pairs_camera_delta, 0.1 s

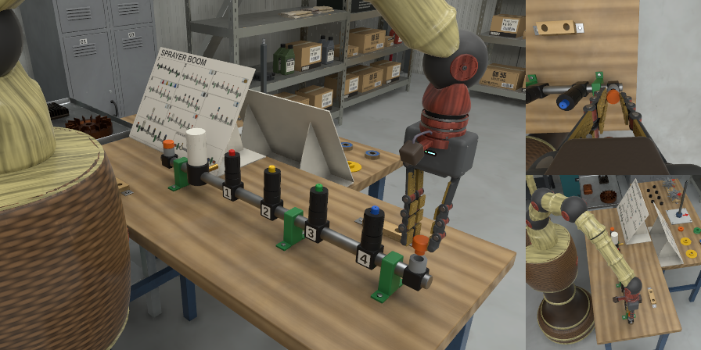R 257 95 768, -1 90 43, 72 31 -62, 26. Base. Camera 558, 0 -90 -43

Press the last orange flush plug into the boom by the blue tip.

position x=-1 y=+2 z=+1 rotation rx=-0.1 ry=+0.0 rz=+0.0 grip=-26 | base forward=+0 left=+0 turn_left=+0.0
